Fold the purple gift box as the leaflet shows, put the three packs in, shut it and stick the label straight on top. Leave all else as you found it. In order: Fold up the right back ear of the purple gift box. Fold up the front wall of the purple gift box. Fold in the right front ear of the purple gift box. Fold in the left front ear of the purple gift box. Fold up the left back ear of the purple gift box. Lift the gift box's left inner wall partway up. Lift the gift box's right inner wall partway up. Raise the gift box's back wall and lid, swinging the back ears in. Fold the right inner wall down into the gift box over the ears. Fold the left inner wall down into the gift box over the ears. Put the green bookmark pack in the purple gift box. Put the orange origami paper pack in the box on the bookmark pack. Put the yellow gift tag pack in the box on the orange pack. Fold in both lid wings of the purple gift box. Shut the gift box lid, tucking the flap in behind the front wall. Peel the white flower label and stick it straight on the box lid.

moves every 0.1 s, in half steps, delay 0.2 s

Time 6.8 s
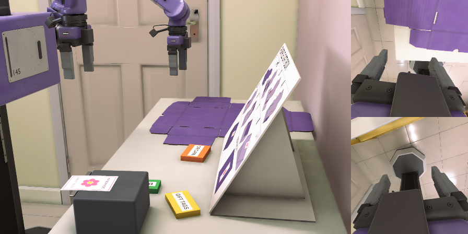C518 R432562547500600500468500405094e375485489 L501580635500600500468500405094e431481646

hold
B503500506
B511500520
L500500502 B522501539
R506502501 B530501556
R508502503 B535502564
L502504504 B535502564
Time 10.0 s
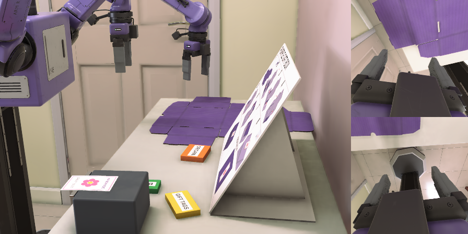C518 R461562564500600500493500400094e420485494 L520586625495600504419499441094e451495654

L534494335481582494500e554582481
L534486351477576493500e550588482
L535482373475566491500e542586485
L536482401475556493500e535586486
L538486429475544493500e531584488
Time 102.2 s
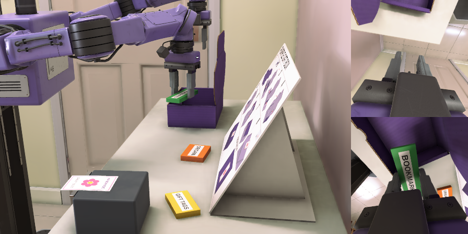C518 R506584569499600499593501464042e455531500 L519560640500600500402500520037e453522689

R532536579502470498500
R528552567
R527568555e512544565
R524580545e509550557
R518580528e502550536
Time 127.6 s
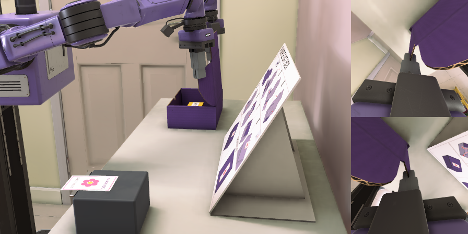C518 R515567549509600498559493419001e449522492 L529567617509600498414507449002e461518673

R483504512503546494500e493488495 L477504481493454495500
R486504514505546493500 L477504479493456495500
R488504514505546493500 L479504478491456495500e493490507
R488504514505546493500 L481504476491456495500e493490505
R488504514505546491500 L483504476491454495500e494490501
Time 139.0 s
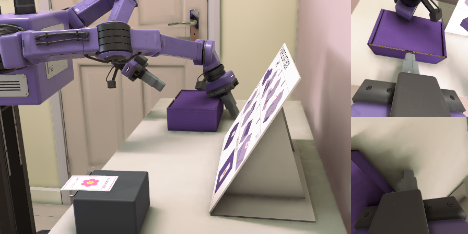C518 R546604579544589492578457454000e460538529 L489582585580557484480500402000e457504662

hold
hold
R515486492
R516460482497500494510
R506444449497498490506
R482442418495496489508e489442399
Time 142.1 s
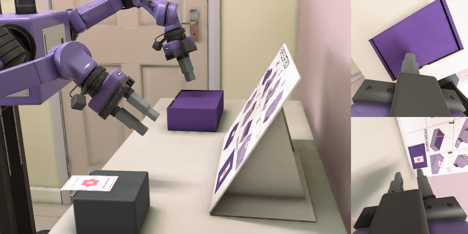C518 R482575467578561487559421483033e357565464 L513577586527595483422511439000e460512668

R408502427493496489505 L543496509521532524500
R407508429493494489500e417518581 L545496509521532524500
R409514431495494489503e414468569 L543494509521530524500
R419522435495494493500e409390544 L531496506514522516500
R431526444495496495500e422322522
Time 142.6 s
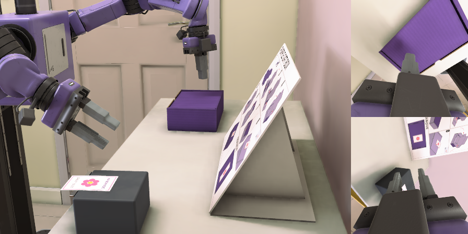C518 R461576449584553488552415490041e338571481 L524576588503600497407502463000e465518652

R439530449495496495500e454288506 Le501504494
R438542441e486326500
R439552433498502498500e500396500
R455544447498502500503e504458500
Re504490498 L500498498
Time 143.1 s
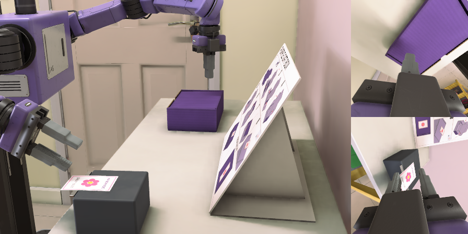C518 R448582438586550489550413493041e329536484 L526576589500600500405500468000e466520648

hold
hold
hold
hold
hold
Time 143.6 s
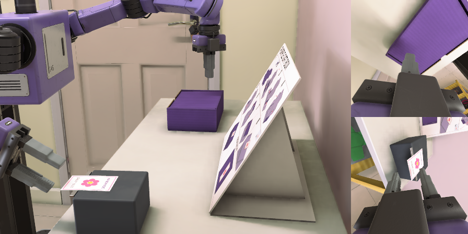C518 R443586433586550488550414493044e329535484 L526576589500600500405500468000e466519648

hold
hold
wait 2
L498498500
R500500500 L496498500
hold
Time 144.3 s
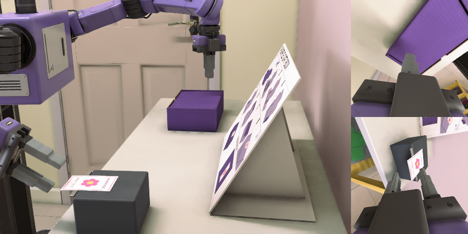C518 R444587433586550488550414493044e329535484 L525576589500600500405500468000e466519648

hold
hold
R519500494
R537500489500498500500
R547500488
R539500491
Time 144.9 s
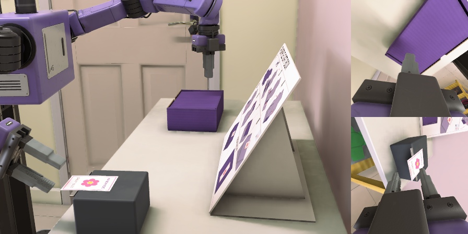C518 R446586433586550488550414493044e331535481 L525575589500600500405500468000e466519648

R524498495
R510498499
hold
R500500500500500500493
hold
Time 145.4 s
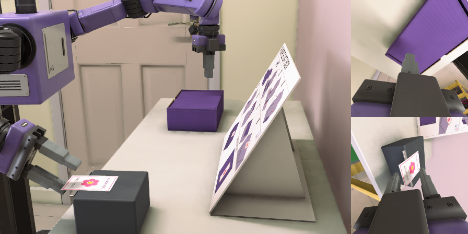C518 R451586431586550489550414494044e334534477 L525575589500600500405500468000e466519648

hold
hold
R500500500500500500462
hold
R500500500
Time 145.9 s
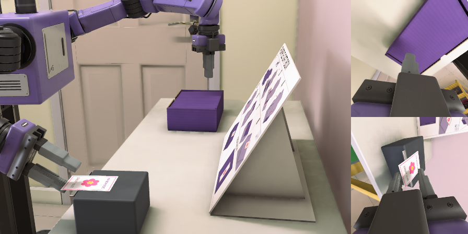C518 R451587431586550489550414494000e334534477 L525575589500600500405500468000e466519648

hold
hold
hold
R500484500
R500466500
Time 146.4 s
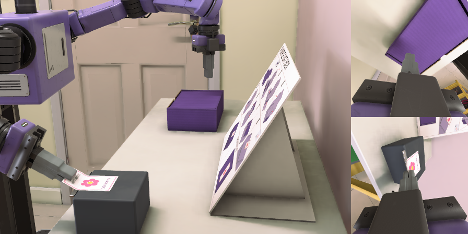C518 R451587431586550489550414494000e334534477 L525575589500600500405500468000e466519648

R500436500
R503420506500498500500
R517430520500488500500
R534454534500478502500
R548478544500470504500
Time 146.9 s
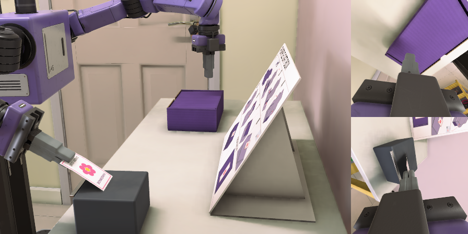C518 R453574433586551492550414495000e334528479 L525575589500600500405500468000e466519648

R553486552500466504500
R563484569500460504500
R575478587501456506500e558502450
R585476602499456506500e570494447
R586480608499458506500e573490451
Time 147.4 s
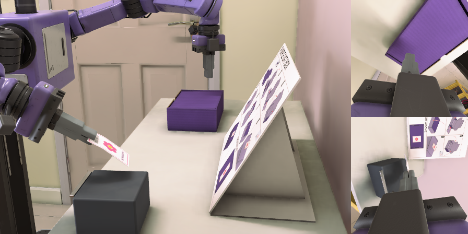C518 R464570445584553513553415508000e342530470 L525575589500600500405500468000e466519648

R582482613499464504500e575496454
R578482613499468504500
R575484616499474504500
R573486616499478504500
R569488618498484502500
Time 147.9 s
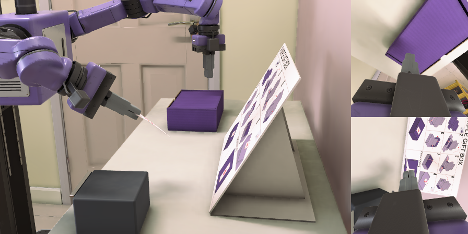C518 R482566469575557534552418523000e358529460 L525575589500600500405500468000e466519648

R565490619498490502500
R559492622
R554496624
R548498625500504498500
R544502626502510498500
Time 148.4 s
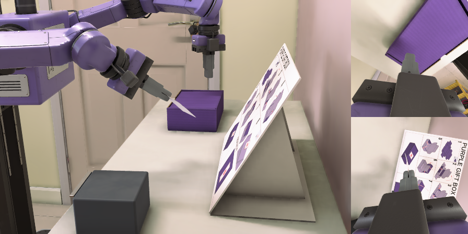C518 R497564497571559539552419528000e376533454 L525575589500600500405500468000e466519648

R538504626502516498500
R534506629502522498500
R528508628501526496500
R524510628501530496500
R520512627501534494500
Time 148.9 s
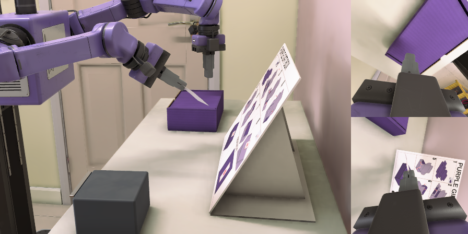C518 R505566522575558531554419522000e398545453 L525575589500600500405500468000e466519648

R516512627501536494500
R509516626501538494500
R505518624501540494500
R501518625501542492500e641546634
R499518625501544492500e628548653
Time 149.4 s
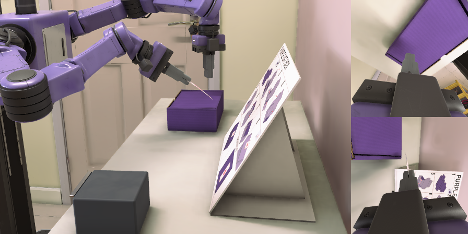C518 R508570552583555508555417506000e430557468 L525575589500600500405500468000e466519648

R497520625499544492500e608550674
R497520619499542492500e582546675
R494512585499530494500
hold
R497500508500504498500
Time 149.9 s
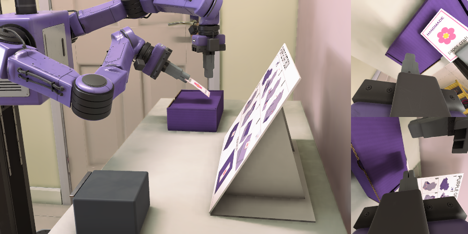C518 R508573575585551485550414491000e452567502 L525576589500600500405500468000e466519648

hold
R500500498
R500504502
R500526500
R500552498 L497502494
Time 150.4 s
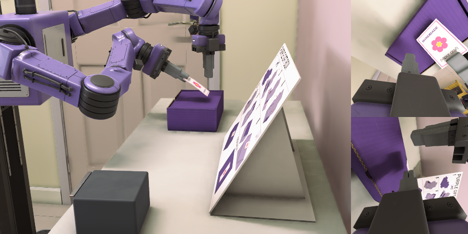C518 R508573576585550483549413490000e453567505 L525575589500600500405500468000e466519648

R500566496e489518489 L492512469
R498564498 L486524437
R496550500 L484532415
R498534498 L483536411
L486544437e502530451
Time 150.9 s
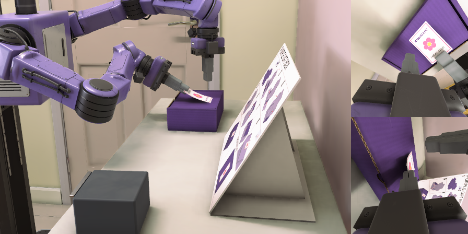C518 R508586576585550483549413491000e451570503 L523579579500600500405500468000e466521642

L492552469500502500500
R500502502 L497550492
L500542502
L500532502
L500522500
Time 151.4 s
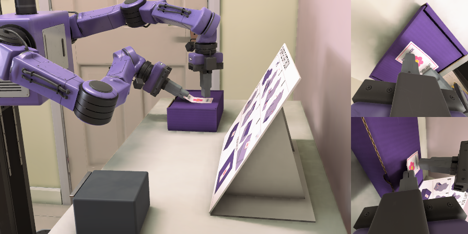C518 R508587576585550483549413491000e451570502 L522589573500600500405500468000e466526635

L500512500
hold
hold
R498494500500500500514
R498490500
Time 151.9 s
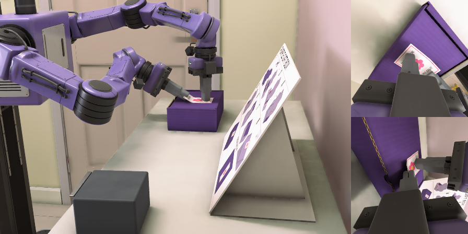C518 R508588576585550483549414490000e451570502 L522590573500600499405500468000e467527636

R492490501
R484488500 L502508500
R466486486 L502498500
R452482468e479520474 L496488500
R449476430e466512438 L474486505
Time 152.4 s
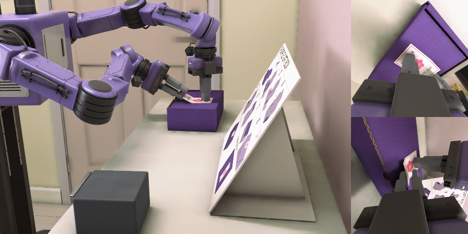C518 R505585576585550483549413490014e450571502 L521590573500600500405500469000e467527636

R461474400500502502506e456492409 L453492508
R476472388501502512500e453474399 L453510508
R487472397505502526508e456464409 L472522505
R492472406506500535500e458462421 L492524503
R495472408507500539506e459456428 L500512502
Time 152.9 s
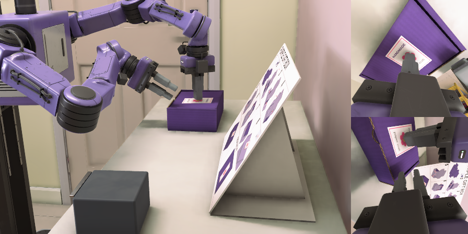C518 R497579555580558484557418489027e442569485 L515590574500600500405500468000e467523642

R495472408507500541500e458456435 L500500502
R495472410507502541507e461452442 L496488502
R495470412507502541500e459446443 L473486507
R492468418507500537500e459438449 L449492510
R491476441505500526500e467454464 L451508510
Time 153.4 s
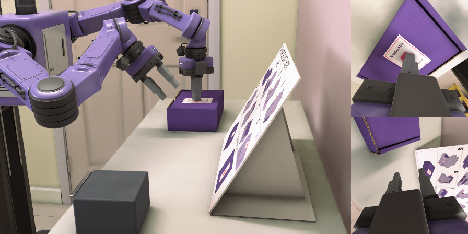C518 R496574538561578487576437485040e433559471 L514589574500600500405500468000e466522643

R494486470504500514500e484474482 L470522506e502504520
R499498492 L492522501
L500512502
L500488502
L500462504502500502510
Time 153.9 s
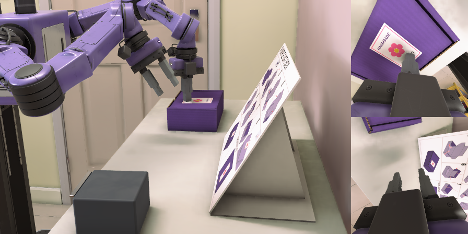C518 R494571530552585490583447483040e428553466 L507591576500600499405500468000e466521647

L504426516
L506402532500500500510e485458524
L512412567e483466557
L518438597500500500510e484478579
L525462622e481488591
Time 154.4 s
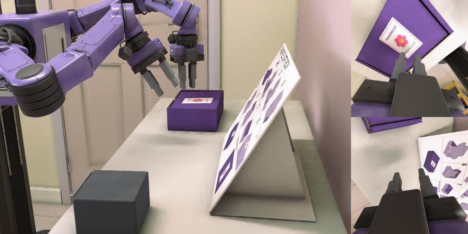C518 R494571530552585490583447483040e429553466 L509575582500600500405500468030e464514651

L526470628500500500510e477492593
L524474630e475498590
L523476622e474500580
L515484587e482502553
L508492545
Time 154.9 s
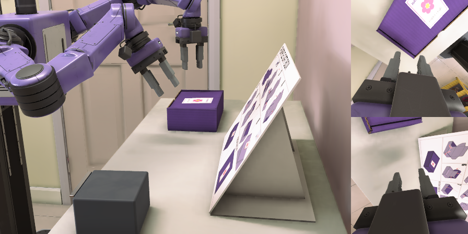C518 R494571530552585490583447483040e429553466 L514569609500600499405500468040e459513671

hold
hold
hold
hold
hold
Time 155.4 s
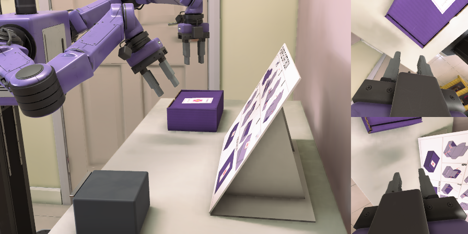C518 R494571530552585490583447483040e429553466 L515568612500600500405500468040e458513675

hold
hold
hold
hold
hold
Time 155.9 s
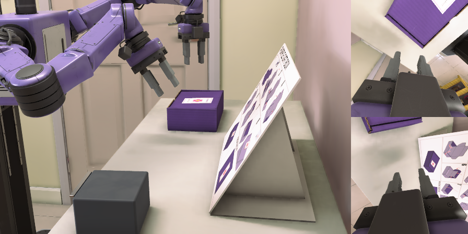C518 R494571530552585490583447483040e429553466 L515568612500600500405500468040e458513675

hold
hold
hold
hold
hold
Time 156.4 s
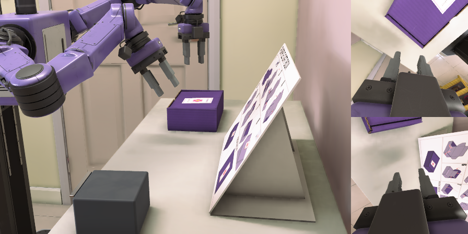C518 R494571530552585490583447483040e429553466 L515568612500600500405500468040e458513675

done
